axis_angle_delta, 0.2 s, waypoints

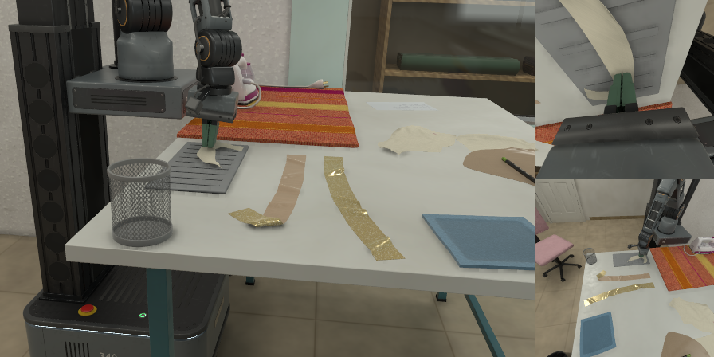R 283 -275 780, -11 4 -99, -99 -2 11, 1. Camera 505 -1299 1067, -9 94 -33, 99 11 3

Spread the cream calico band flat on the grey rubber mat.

position: -0.7 0.3 -0.2; rotation: -0.77 -0.36 0.53 8.5; gripper: 0.0
